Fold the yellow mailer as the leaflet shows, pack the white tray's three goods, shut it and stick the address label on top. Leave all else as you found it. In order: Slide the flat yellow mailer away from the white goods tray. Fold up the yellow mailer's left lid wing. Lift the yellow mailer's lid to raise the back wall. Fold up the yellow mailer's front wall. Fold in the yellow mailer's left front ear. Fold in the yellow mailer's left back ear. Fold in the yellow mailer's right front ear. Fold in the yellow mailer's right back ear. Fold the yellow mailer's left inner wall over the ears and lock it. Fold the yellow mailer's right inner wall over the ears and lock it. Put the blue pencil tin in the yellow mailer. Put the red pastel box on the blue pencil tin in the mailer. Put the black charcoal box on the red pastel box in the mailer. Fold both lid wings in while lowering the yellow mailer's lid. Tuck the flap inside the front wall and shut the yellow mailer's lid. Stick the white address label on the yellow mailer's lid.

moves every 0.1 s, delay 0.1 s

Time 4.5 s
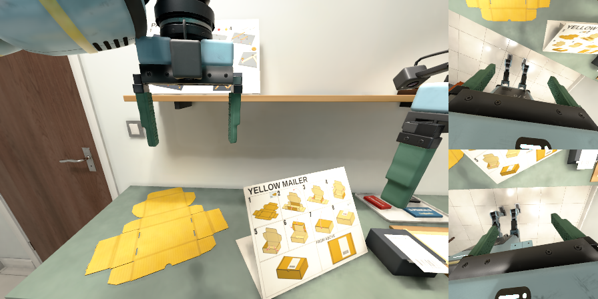C520 R565531290501600500599499515110e617492236 L487519307500600500599500514110e431500269 E492520

B508535486
B508536486
B508537486
B509538485
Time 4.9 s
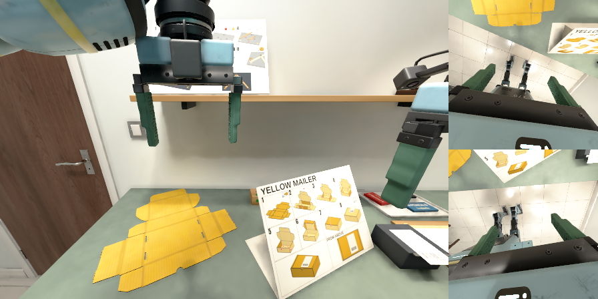C520 R565531290501600500599499515110e617492236 L487519307500600500599500514110e431500269 E492520

B509539484
B509539484
B508540484
B509540484
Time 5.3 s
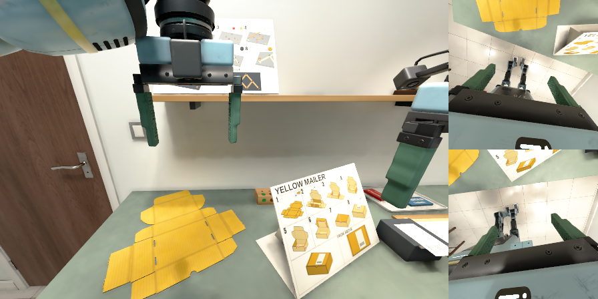C520 R565531290501600500599499515110e617492236 L487519307500600500599500514110e431500269 E492520

B509540484
B509540484
B509539484
B509539485
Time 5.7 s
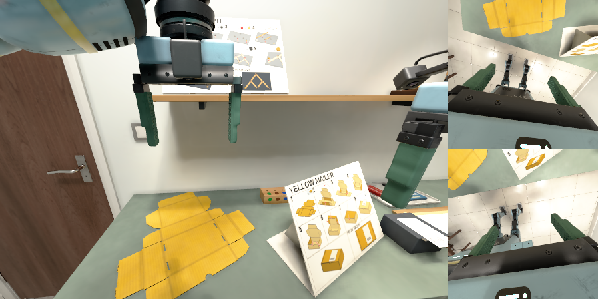C520 R565531290501600500599499515110e617492236 L487519307500600500599500514110e431500269 E492520

B508538485
B508538485
B508536485
B508535486
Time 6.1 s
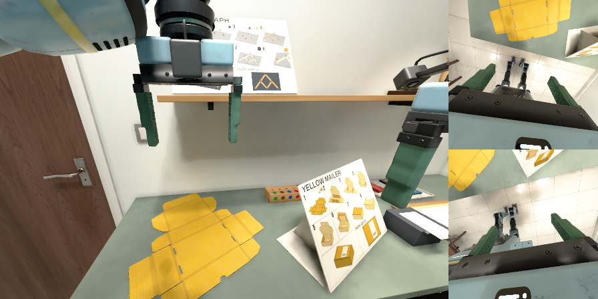C520 R565531290501600500599499515110e617492236 L487519307500600500599500514110e431500269 E492520

B507534487
B507533487
B507531488
B506529488
